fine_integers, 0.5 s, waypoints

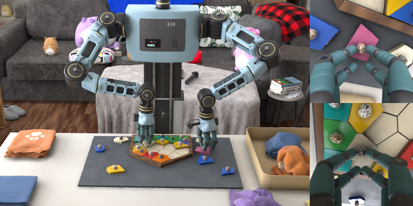R 271 -72 841, 3 -6 -100, 96 28 1, 14, tips 19 -15 130, 19 15 131, -19 8 129, -19 -9 129. L 300 199 834, -2 7 -100, -95 -30 0, 13, tips 19 14 131, 19 -15 131, -19 -15 131, -19 14 131. Base. Camera 2037 26 1755, -92 -3 -39, -3 100 0
27056,-7182,84120,18505,24655,-436,1415,1857,-1519,13033,1857,1516,13059,-1857,755,12886,-1857,-852,12879,30032,19868,83394,-24998,18361,904,1321,1864,1424,13119,1857,-1518,13093,-1857,-1527,13085,-1857,1426,13104,0,0,0

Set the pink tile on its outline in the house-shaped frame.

26958,-7753,86856,18503,24656,-436,2429,1857,-2021,13140,1857,2028,13050,-1857,1977,13070,-1857,-1966,13107,30028,19931,84458,-24914,18463,886,0,1864,327,12626,1857,171,12318,-1857,118,12359,-1857,-229,12360,-23,18,2
